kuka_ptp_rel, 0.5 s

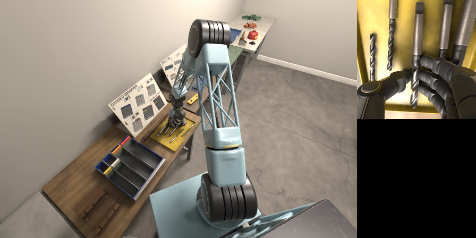R joints 16 51 12 110 -26 22 -21, 659 -68 27, -1 -1 -100, 80 60 -1, 11, tips 0 -19 175, 30 15 178, 0 15 178, -30 14 177. Torso joints 596. Camera 11 176 942, 59 -23 -78, -36 -93 0

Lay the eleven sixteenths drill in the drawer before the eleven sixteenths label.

PTP_REL {A1 2.30, A2 -8.44, A3 3.83, A4 2.57, A5 2.73, A6 6.27, A7 -1.73}
GRIP(0.2)
